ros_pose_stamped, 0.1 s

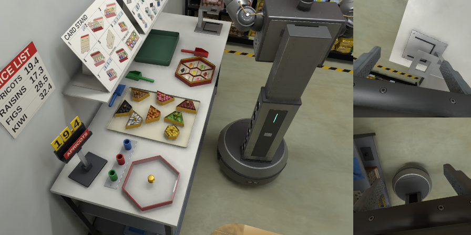R 616 -144 204, 0 0 -100, 0 -100 0, 110. L 549 343 300, 0 0 -100, 0 100 0, 110. Base. Camera -1229 468 1186, 62 7 -78, 11 -99 -1
right_pose: {position: {x: 0.6157, y: -0.1437, z: 0.2038}, orientation: {x: -1.000, y: 0.000, z: 0.000, w: 0.000}}
right_gripper: {position: 0.1100}
left_pose: {position: {x: 0.5492, y: 0.3431, z: 0.2997}, orientation: {x: 0.000, y: -1.000, z: 0.000, w: 0.000}}
left_gripper: {position: 0.1100}
base: {forward: 0.0000, left: 0.0000, turn_left: 0.000}

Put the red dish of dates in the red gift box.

right_pose: {position: {x: 0.6165, y: -0.1431, z: 0.2035}, orientation: {x: -1.000, y: 0.000, z: 0.000, w: 0.000}}
left_pose: {position: {x: 0.5500, y: 0.3438, z: 0.2990}, orientation: {x: 0.000, y: -1.000, z: 0.000, w: 0.000}}
base: {forward: 0.0001, left: 0.0000, turn_left: 0.034}
